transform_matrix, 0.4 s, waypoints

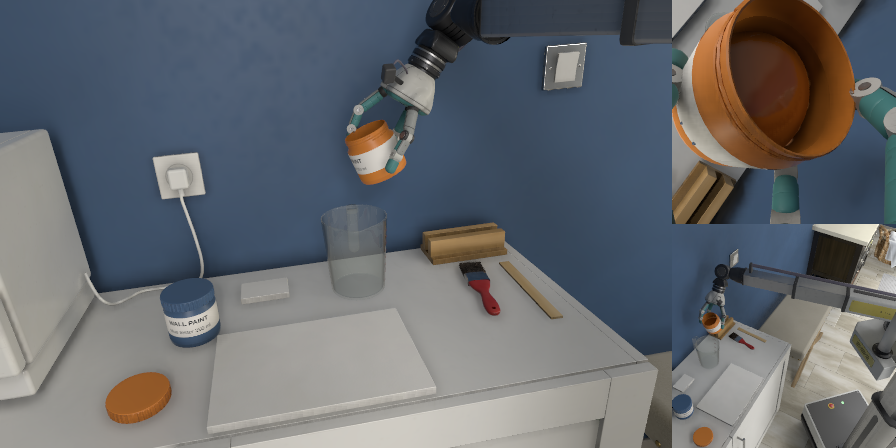R 412 841 260, -40 42 -82, 55 82 15, 78, tips 0 -72 149, 33 22 150, -24 16 153. Camera -285 402 461, 73 56 -38, 58 -81 -8
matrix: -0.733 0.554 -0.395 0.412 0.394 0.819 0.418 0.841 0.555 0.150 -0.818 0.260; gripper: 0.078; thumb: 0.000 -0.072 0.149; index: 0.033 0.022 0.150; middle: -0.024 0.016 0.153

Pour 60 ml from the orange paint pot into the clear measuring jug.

matrix: -0.758 0.538 -0.369 0.417 0.404 0.831 0.383 0.850 0.513 0.142 -0.847 0.254; gripper: 0.064; thumb: 0.000 -0.056 0.152; index: 0.025 0.012 0.148; middle: -0.018 0.004 0.150
